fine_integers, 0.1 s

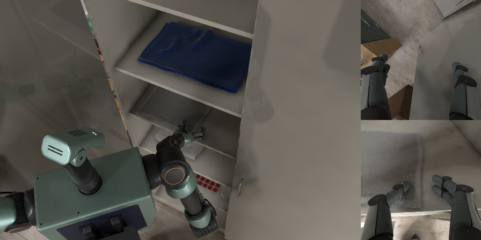R 394 -411 339, 53 -64 -56, -71 -69 11, 46, tips 0 -32 145, 12 31 146, -12 31 146. L 313 328 594, 0 0 -100, 0 -100 0, 126, tips 0 75 145, 12 -74 147, -12 -74 147. Camera -436 -177 1691, 55 -11 -83, -29 -96 -6
39410,-41120,33885,22629,-8832,11375,4586,0,-3213,14520,1151,3067,14627,-1152,3099,14586,31318,32779,59429,31400,0,-5,12610,0,7515,14544,1151,-7409,14653,-1151,-7409,14653

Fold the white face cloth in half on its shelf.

39442,-41114,33736,22644,-8779,11265,3875,0,-2811,14519,1151,2667,14627,-1151,2700,14637,31350,32725,59429,31408,-1,-2,12610,0,7516,14544,1152,-7410,14652,-1151,-7410,14652
